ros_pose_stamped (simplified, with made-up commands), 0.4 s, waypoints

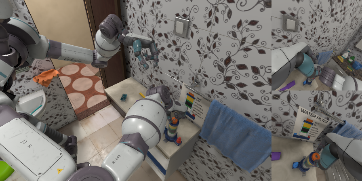R 779 -216 940, 0 1 -100, 100 -8 0, 12, tips 15 35 152, 25 82 154, 9 54 88. L 659 -125 1260, 8 -76 -64, -99 -11 0, 9, tips 22 -37 154, 24 -79 155, 9 -55 92. Base. Camera 454 -675 1616, 18 73 -66, 96 -26 -3
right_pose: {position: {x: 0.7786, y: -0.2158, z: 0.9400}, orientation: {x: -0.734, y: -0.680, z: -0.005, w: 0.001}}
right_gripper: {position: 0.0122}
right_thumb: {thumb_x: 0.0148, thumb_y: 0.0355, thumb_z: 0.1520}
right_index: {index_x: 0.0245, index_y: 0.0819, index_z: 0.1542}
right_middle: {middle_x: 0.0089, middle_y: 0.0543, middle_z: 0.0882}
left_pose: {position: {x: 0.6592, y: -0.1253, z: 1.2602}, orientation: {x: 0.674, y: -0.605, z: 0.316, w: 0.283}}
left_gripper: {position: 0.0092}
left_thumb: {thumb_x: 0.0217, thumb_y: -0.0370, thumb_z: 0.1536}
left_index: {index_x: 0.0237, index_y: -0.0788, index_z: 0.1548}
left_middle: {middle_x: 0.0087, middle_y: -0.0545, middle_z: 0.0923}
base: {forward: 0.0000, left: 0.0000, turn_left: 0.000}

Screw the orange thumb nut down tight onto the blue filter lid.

right_pose: {position: {x: 0.7794, y: -0.2176, z: 0.9404}, orientation: {x: -0.895, y: -0.446, z: -0.003, w: -0.003}}
right_gripper: {position: 0.0000}
right_thumb: {thumb_x: 0.0279, thumb_y: 0.0654, thumb_z: 0.1419}
right_index: {index_x: 0.0277, index_y: 0.0549, index_z: 0.1446}
right_middle: {middle_x: 0.0089, middle_y: 0.0544, middle_z: 0.0828}
left_pose: {position: {x: 0.6594, y: -0.1253, z: 1.2598}, orientation: {x: 0.674, y: -0.605, z: 0.315, w: 0.283}}
left_thumb: {thumb_x: 0.0219, thumb_y: -0.0365, thumb_z: 0.1528}
left_index: {index_x: 0.0244, index_y: -0.0788, index_z: 0.1548}
left_middle: {middle_x: 0.0087, middle_y: -0.0545, middle_z: 0.0917}
base: {forward: 0.0002, left: 0.0000, turn_left: 0.000}
